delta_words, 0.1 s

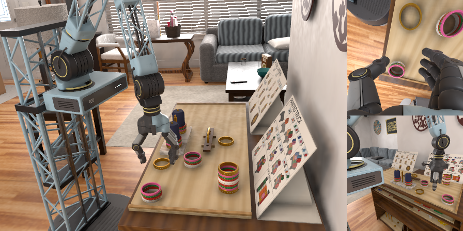R -104 602 1018, 1 100 0, 100 -1 8, 82, tips 0 -54 176, 30 51 178, 0 51 178, -30 51 178. Base. Camera 723, -3 40 92, 100 7 0

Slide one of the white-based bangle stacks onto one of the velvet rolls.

R left 12 down 15 near 53 tipaway 0 close 1t500500500i500500500m500500500r500501500
